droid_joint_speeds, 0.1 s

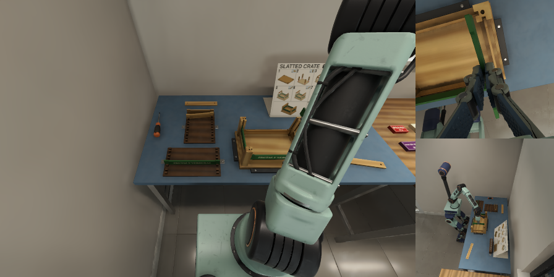R joints 18 31 -25 90 14 62 -47, 458 -304 210, 0 1 -100, 2 -100 -1, 5. Torso joints 368. Base. Head 0 53. Camera -6 135 688, 61 0 -79, 0 -100 0

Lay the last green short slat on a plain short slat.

[0.08, 0.09, 0.03, 0.06, 0.05, -0.15, -0.09, 1.00, 0.000, 0.000, 0.000, 0.00, 0.00, 0.00]
